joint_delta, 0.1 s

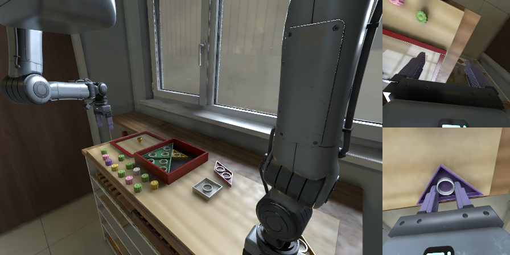R joints -37 71 -39 79 -12 -5 -94, 37 -574 767, 0 0 -100, -17 -99 0, 39. L joints -20 -10 27 110 -11 -88 -18, 270 359 870, 0 0 -100, 0 100 0, 94. Torso joints 608. Base. Camera -236 -567 1206, 79 51 -35, 55 -84 1

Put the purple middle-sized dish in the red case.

R480521504526514490516490 L500500499500500500501500 B500500500
